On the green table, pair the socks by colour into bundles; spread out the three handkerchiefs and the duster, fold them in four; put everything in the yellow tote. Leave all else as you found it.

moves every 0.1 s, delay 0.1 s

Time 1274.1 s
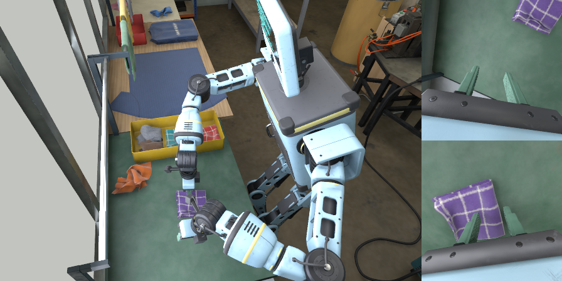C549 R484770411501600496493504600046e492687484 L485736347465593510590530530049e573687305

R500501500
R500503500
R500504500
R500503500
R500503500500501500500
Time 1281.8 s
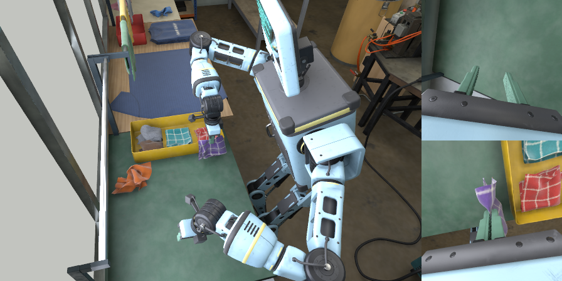C549 R506741460500600500477500597003e492665533 L485736347465593510590530530049e573687305

R495508521
R495508521
R495508522
R495508522
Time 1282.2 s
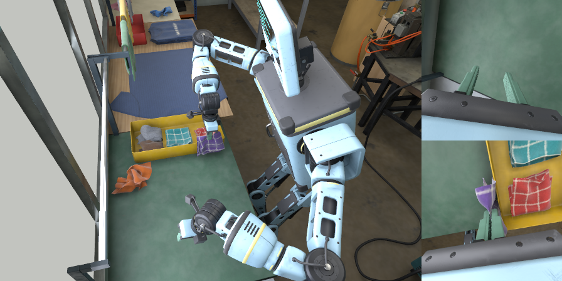C549 R504744469500600500477500597003e495668542 L485736347465593510590530530049e573687305

R495508521
R495508521e511502520
R495509521e511502518
R495510520
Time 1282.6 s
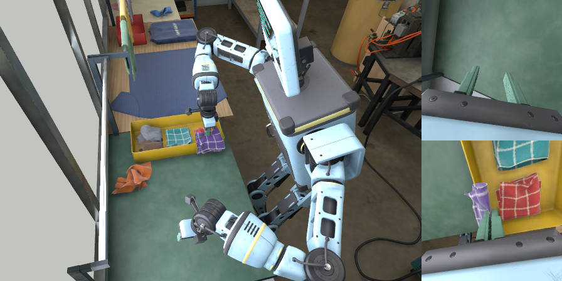C549 R502748478500600500476500597003e500670551 L485736347465593510590530530049e573687305

R496512519
R496513519
R495514519
R495514519
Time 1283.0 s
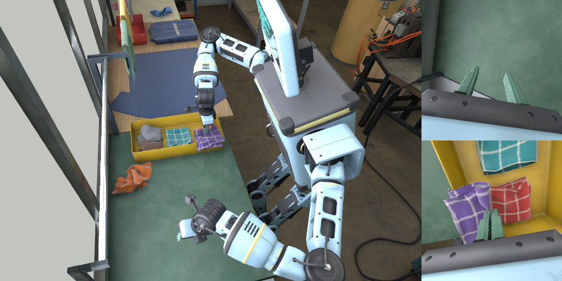C549 R500753486500600500476500597003e505673559 L485736347465593510590530530049e573688305

R496514519
R496512519
R496512520
R496512520e511502510
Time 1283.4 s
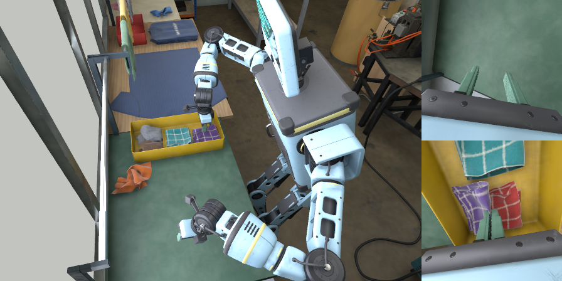C549 R498758493500600500476500597003e510676565 L485736347465593510590530530049e573688305

R496511518
R496509515501500501500
R497508512
R498505509
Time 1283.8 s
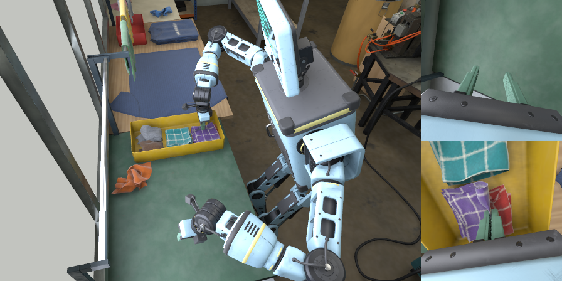C549 R496764502500600500477500597003e514677570 L485736347465593510590530530049e573688305

R499503505
hold
hold
hold
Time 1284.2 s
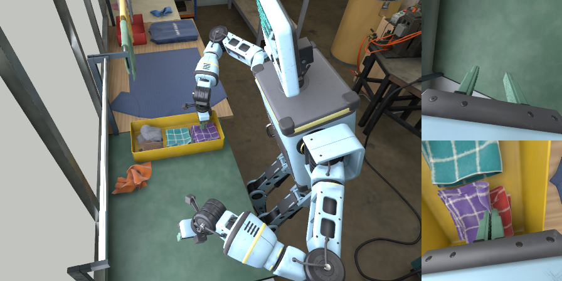C549 R495765504500600501477499597003e516678571 L485736347465593510590530530049e573688305

R499500503499500500510
R498501506499500500528
R497502508
R497500507501500500513
R498492505
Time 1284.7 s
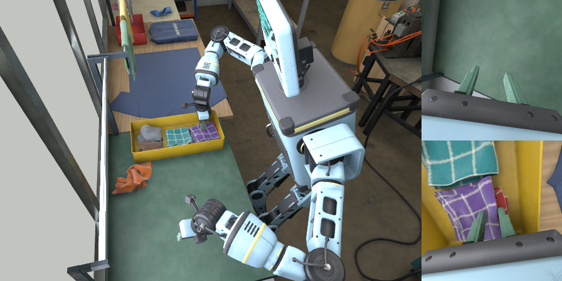C549 R495766506500600500477500597031e518678573 L485736347465593510590530530049e573688305

R499483501500500500500
R500476500
R499473500500499500500
R497474498
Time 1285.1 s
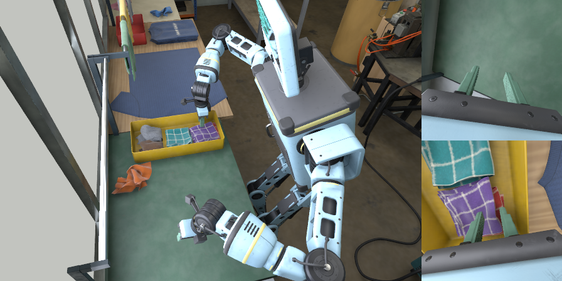C549 R494759508500600500477500597032e520676574 L485736347465593510590530530049e573688305

R496477495499498501503e501490500
R496479494499498502500
R496482494499498502500
R496486494
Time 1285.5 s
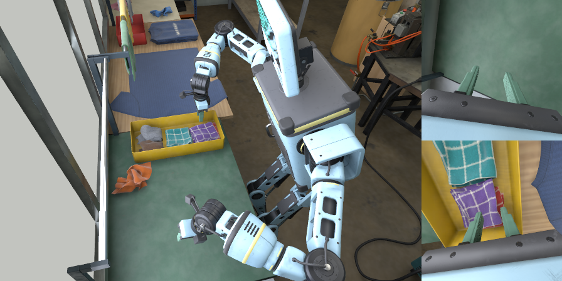C549 R492749506498600499474500597035e521672575 L485736347465593510590530530049e573688305

R497490495500499500500
R498495498500499500500
hold
R500500500
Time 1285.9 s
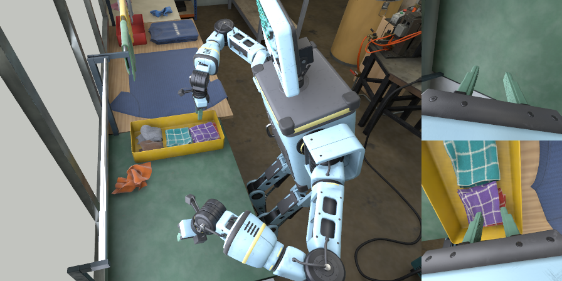C549 R491744504497600499472501596035e520671574 L485736347465593510590530530049e573688305

hold
R499500499 L499500501
R495497495500500501500 L496499505501500501500
R490493490499499502503 L492498511
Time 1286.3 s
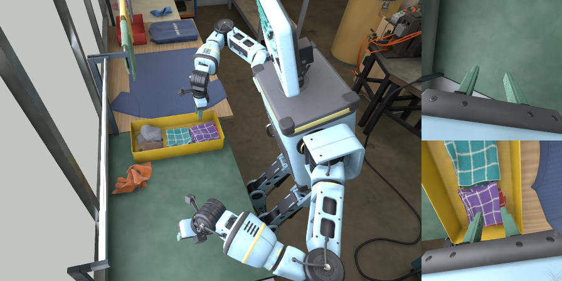C549 R491744504497600498472501596035e520671574 L485736347465593510590530530049e572688305

R484489485499498504500 L488497518502501502500
R479486480499497505500 L484496524503502503497
R475485475498496506500e481487480 L481496527503502504500
R472486472498496506500 L480497529504501505500
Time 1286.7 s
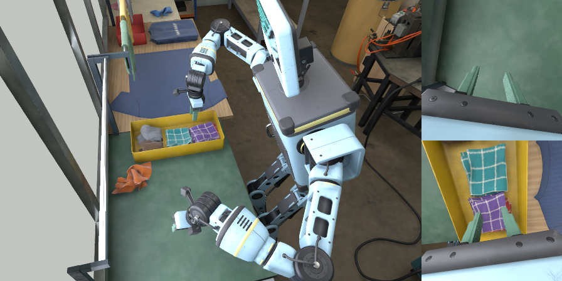C549 R483739496491600497469500595038e515668570 L479734355462591514590533530046e567689307

R471488471498496507500 L481497528504501505500
R472491470498496507503 L482498527504502504500
R472495470498496507500 L482498526504502504500
R471498471497496507500 L483499525503501504500
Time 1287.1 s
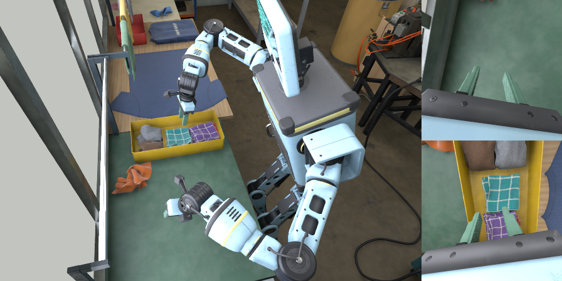C549 R471735483482598493463500593041e507664560 L470733367457588520588537530046e558692311

R471500471497496507500 L484500523502501503500
R471500470497496507500e485499476 L485500523502501503500e483501511
R471500469496496508500e486499476 L486500521502501503500
R471500470496496508503 L487499520502501503497
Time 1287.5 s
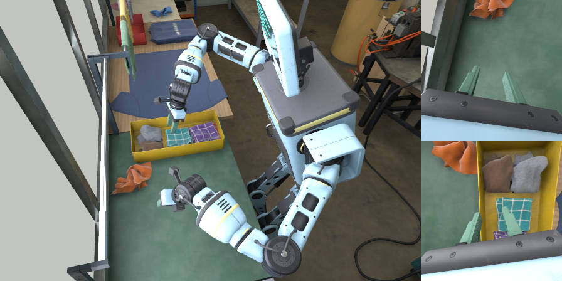C549 R459735470473595487458500591041e499664549 L463733378453585524587540529046e551694316

R473501472497496507500 L488500518502501502500
R476502475497497506500 L489500516502501502500
R482502480498498505500 L493500512
R487501486498498503500 L496500508501501501500
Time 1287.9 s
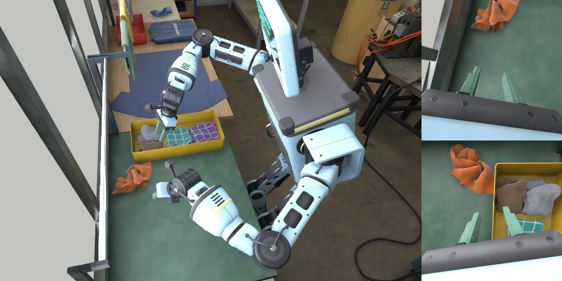C549 R448736458465592481453500588044e494666539 L458733385451583527586542529043e545695320

R493500493499499502500 L498499504
L499500501
hold
R500500500
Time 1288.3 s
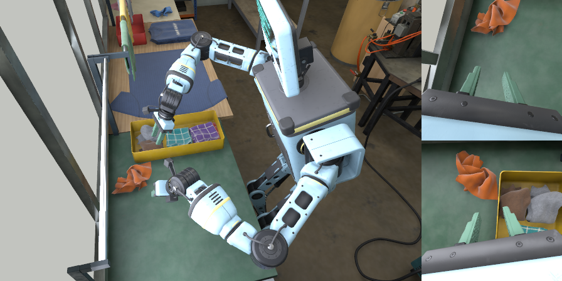C549 R445736455463591480452500588044e493667536 L457733386450582528586542529043e544696321

hold
R499500499501497500500
R498501499502494499500 L499501501501501500500
R497501498503490498500 L498502502502502500500
R496502497504487498500e498498493 L496503502502502500500
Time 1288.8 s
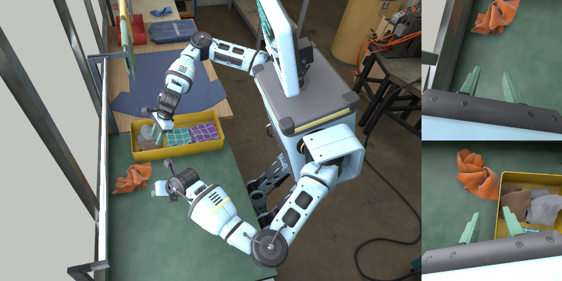C549 R445736455464591480448499586044e493667536 L457733386451582528586542529043e544696321

R495503496506485498500 L495503503502502500500
R495503496506484497497 L495504504503503500497
R495504496506483497500 L495506505503503500500
R495504496506483497500 L494505505502503500497
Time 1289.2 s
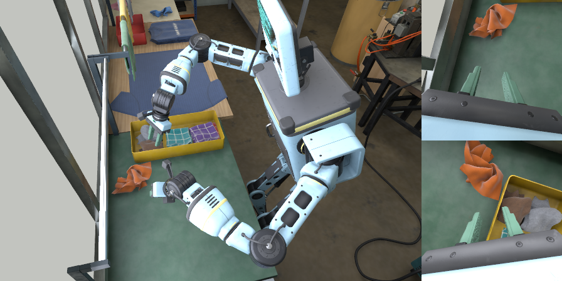C549 R443737453474594480429495570041e492667532 L455735388452581534587541527040e543697322

R495505497506483497500 L494506505502503499500
R495506496506483497500 L494506506503503499500
R495506496506483498500 L493507506503502500500
R496506496506483498500 L493507506503502500500
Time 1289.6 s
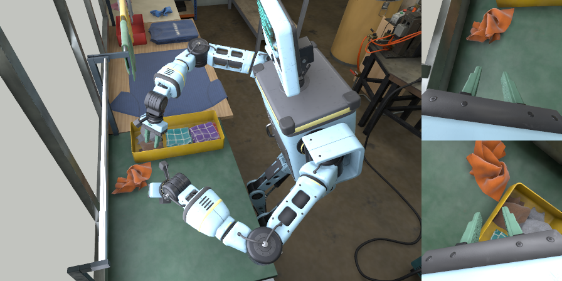C549 R441739452483597483413493548041e490670526 L452738391454580539589539524039e541699325

R496506497507483498500e496502482 L493507507503503500497
R496506497507483498500e497501482 L492507507503503500500
R496507497507483499500 L492509507503503499500
R496508497507484501497 L491509508503504499500
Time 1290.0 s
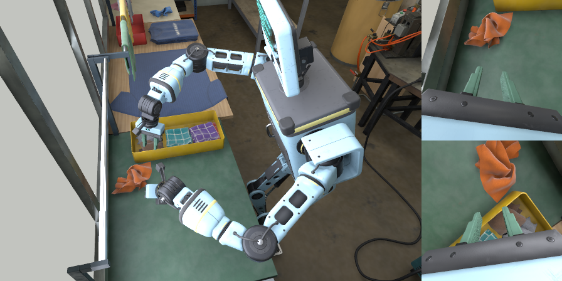C549 R439742450489599488404493527041e488671519 L449741393456578544590538523036e539701327

R496509497507484502500 L491511509503504499500
R496510497508483502500 L490512510504503499500
R496511497508483502500 L489513510504503499500
R496512497508484502500 L489514511504504499500
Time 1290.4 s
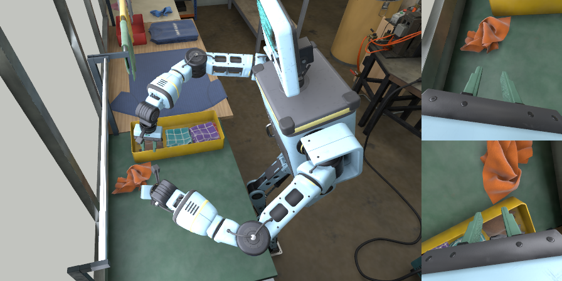C549 R437746449489599497401489497038e488674512 L445746397460576551592535519036e536704333

R496513498507486502500 L489513511503504499500
R497515499505488501500 L488513511503503499500
R497517499503493500500 L487514512503502500500
R497519499501498499500e500509489 L487515513502501500500
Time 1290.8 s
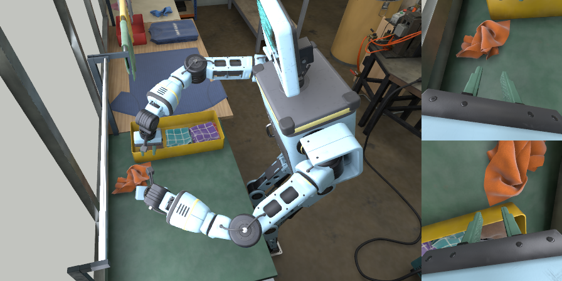C549 R436752448487599503403488477038e488677506 L440752402465574557593532516036e531708340

R498521500501500499500 L487513512501501499500
R498520500501500499500 L488511510501501500500
R499517500500500499500 L490509509501501500500
R499511500 L493508506
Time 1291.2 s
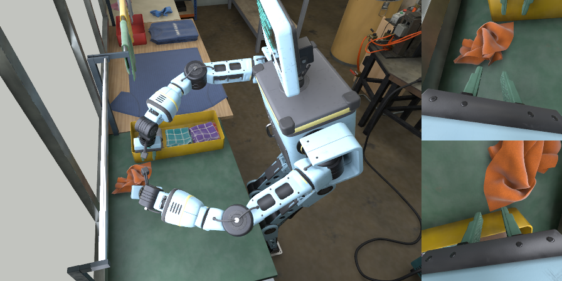C549 R435761448489599505403491476038e488682502 L434757407466573559594531515036e527710350

R500506500 L496503503
hold
hold
hold
R499501501 L499503500500500500497
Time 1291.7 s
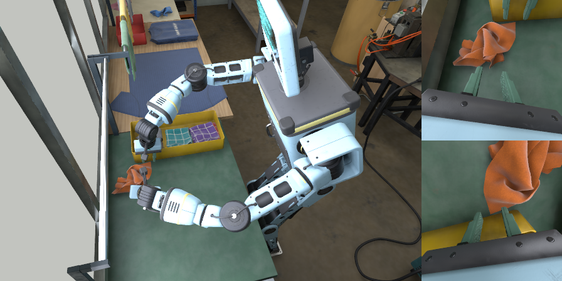C549 R435763448489599504403491476038e488684501 L433759408466573560594531515036e525710353

R498502501 L499506500
R498504501 L499508500
R499505500 L499509500
R499506501 L498511500
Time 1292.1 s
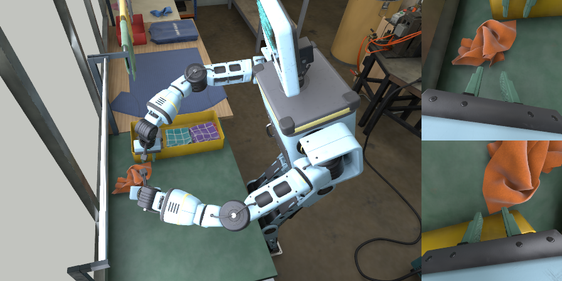C549 R434764448489599504403491476038e488685501 L432761408466573560594531515033e525711354

R499507501 L498511500500500500497
R498507501 L497510501
R498507501 L497510503
R498506501 L496509506
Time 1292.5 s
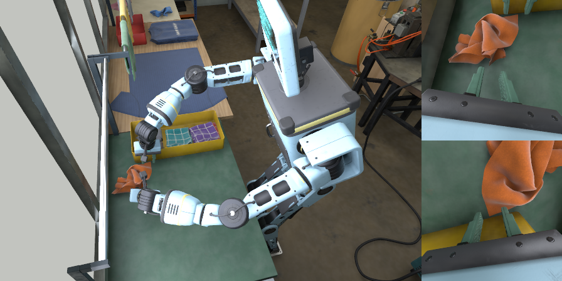C549 R434767449489599504403491476038e489687500 L432765408467573560594531514030e524713358

R499506500 L495507509
R499506500 L494505511
R500505500 L494503511
R500503500 L495502510
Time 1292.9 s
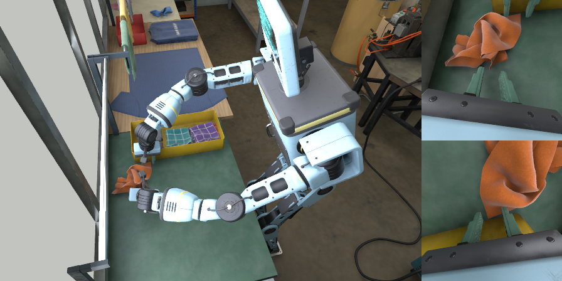C549 R433770449489599504403491476038e489689499 L429768412467573560594531514030e522713364

R499502500 L496501508
L496501507
R500501500 L497500505
R500500501
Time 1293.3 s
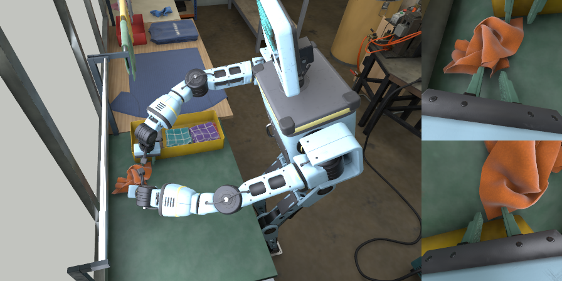C549 R433771449489599504403491476038e489690498 L428769416467573560594531515030e520711370

L499500500
hold
hold
hold
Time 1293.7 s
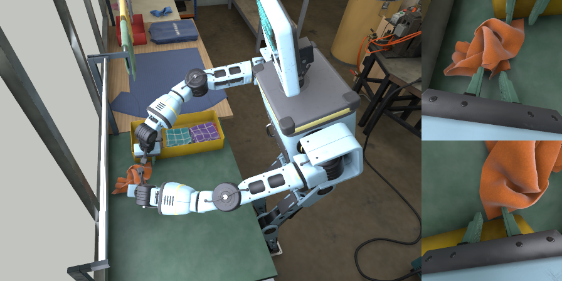C549 R433771449489599504403491476038e489690499 L427769416466573560594531515030e520711371

L500500501500500500492
L500500502500500500478
L499501502
hold
hold
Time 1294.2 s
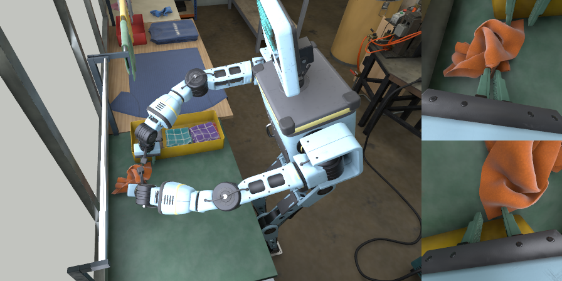C549 R433771449489599504403491476038e489690499 L427769417466573560594531515007e519711372

hold
L500500499500500500495
hold
L500500500
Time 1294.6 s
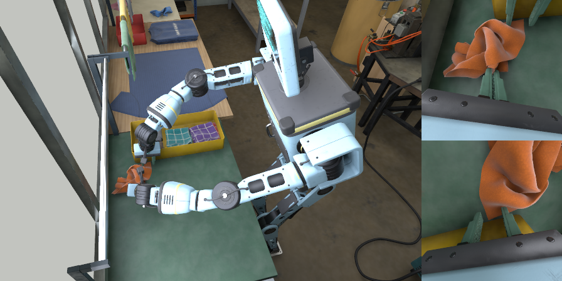C549 R433771449489599504403491476038e489690499 L427769417466573560594531515002e519711373

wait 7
R500501500
R500502500
R500503500
R499503500
R499503500
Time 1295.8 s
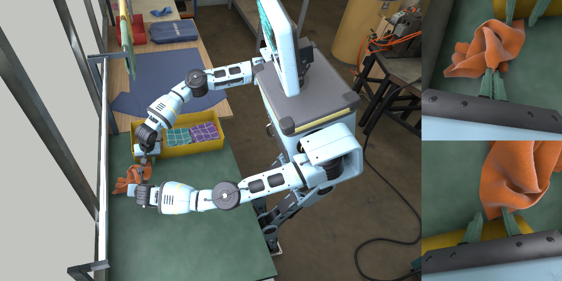C549 R433771449489599504403491476038e489690498 L427769417466573560594531515002e519711372

R500503500500500499500
R500503500
R500503500
R499502500500500500495
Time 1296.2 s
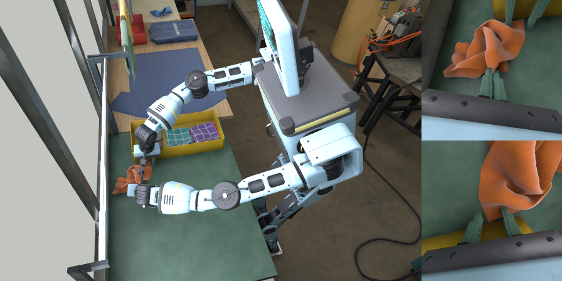C549 R432773449490599504403491476038e489691497 L427769417466573560594531515002e519711372

R498502500
R497502499500500500496
R496502499
R496502499500500501493
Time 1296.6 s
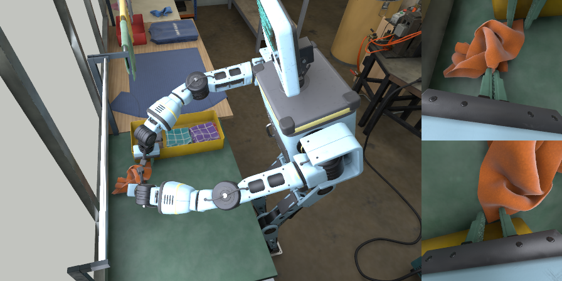C549 R432773449490599504403492476029e490692496 L427769417466573560594531515002e519711372

R495502499
R496502500500500501495
R496502500
R496502500500500500495
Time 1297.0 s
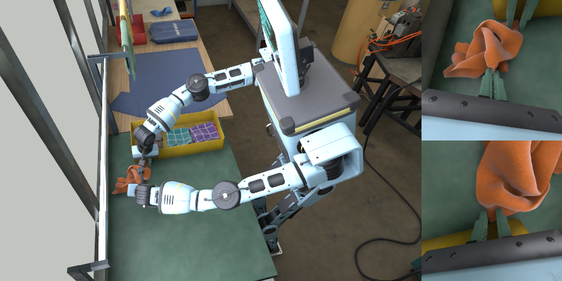C549 R431773448490599504403491476018e490693494 L427769417466573560594531515002e519711373

R495502499
R495502499500500501493
R496502499500501501493
R497501500500500500495
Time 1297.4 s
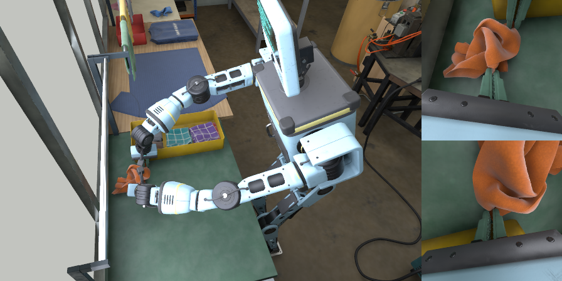C549 R429774448490599504403491476005e491694492 L427769417466573560594531515002e519711372

R498502500500500500500
hold
hold
hold
